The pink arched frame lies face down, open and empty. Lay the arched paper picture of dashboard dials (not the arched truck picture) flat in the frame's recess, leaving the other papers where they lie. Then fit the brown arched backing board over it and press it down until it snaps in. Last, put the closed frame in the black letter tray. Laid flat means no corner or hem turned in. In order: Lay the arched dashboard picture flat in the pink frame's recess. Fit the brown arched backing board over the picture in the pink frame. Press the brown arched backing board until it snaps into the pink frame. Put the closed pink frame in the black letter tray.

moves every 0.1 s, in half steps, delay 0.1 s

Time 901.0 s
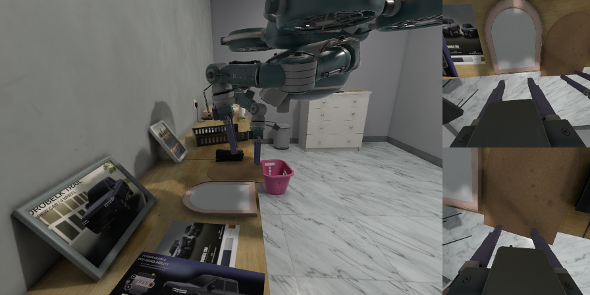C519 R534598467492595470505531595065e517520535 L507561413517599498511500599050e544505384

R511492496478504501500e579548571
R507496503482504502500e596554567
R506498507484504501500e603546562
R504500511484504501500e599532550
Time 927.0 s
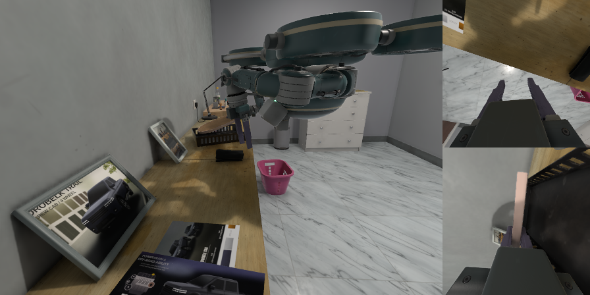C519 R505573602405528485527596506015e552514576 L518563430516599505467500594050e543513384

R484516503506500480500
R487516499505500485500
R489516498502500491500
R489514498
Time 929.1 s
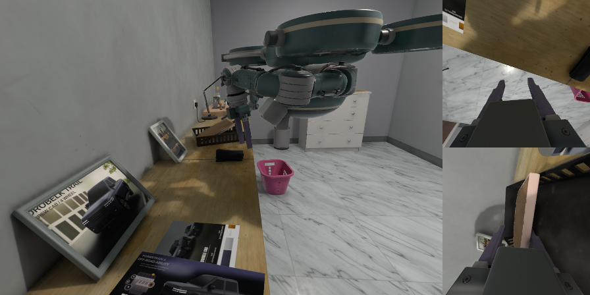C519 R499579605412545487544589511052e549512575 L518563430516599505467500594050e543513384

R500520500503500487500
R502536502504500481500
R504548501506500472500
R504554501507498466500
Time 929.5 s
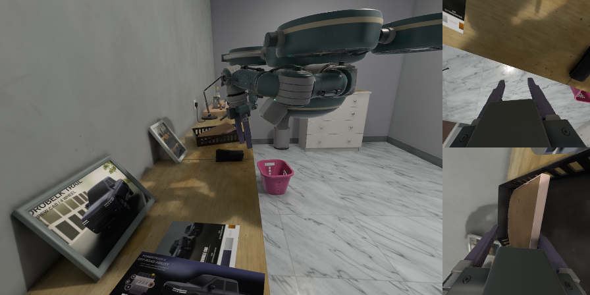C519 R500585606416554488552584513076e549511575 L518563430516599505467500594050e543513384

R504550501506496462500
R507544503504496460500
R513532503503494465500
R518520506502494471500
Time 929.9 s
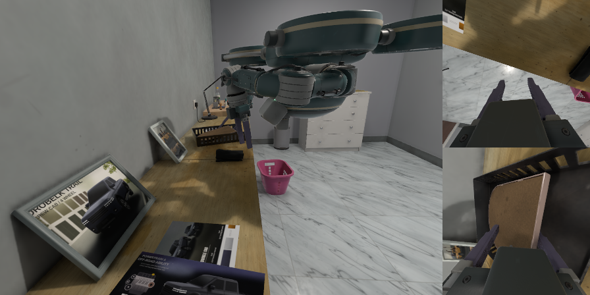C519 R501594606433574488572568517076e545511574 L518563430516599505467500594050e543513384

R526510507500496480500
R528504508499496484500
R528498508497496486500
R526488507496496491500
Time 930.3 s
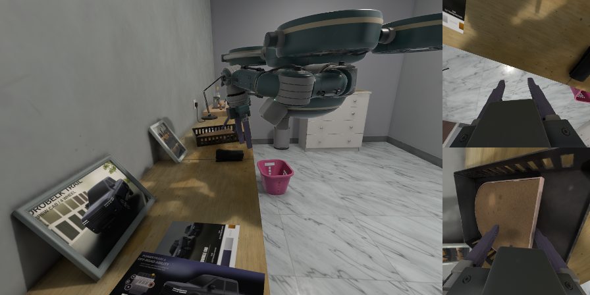C519 R505596607444582486579558519076e544511573 L518563430516599505467500594050e543513384

R526464505495498507500
R528436506493498524500e540476514 Le500500498
R532406507488500541500
R534390507485500552500
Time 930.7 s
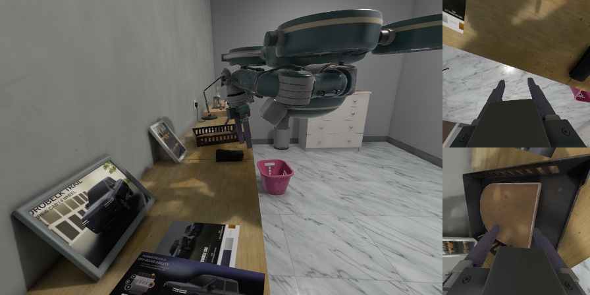C519 R511588609440578482576563519076e546509574 L518563430516599505467500594050e543513384

R524420505490500539500
R508468500496498519500
R500494498
hold
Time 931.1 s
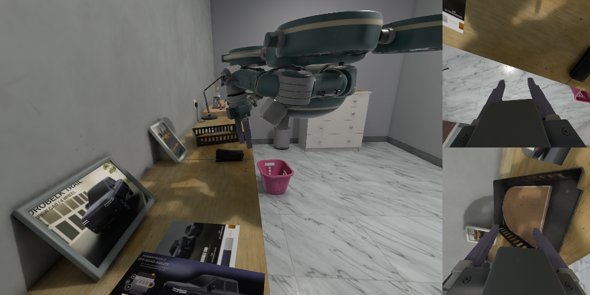C519 R515575609424561478560579515076e552508576 L518563430516599505467500594050e543513384

hold
hold
hold
hold
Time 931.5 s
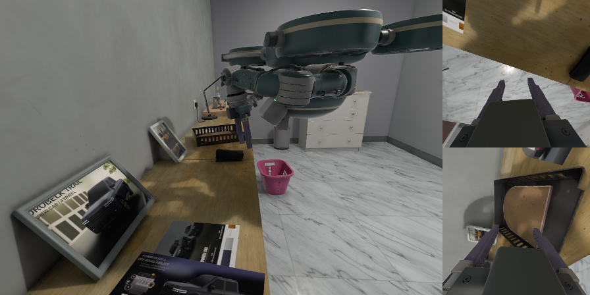C519 R515575609424561478559579515076e552509576 L518563430516599505467500594050e543513384

hold
hold
hold
hold
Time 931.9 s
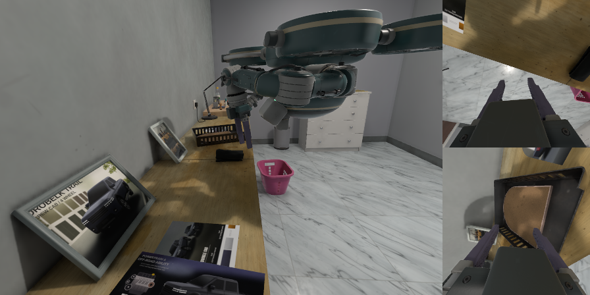C519 R515575609424561478559579515076e552509576 L518563430516599505467500594050e543513384

done
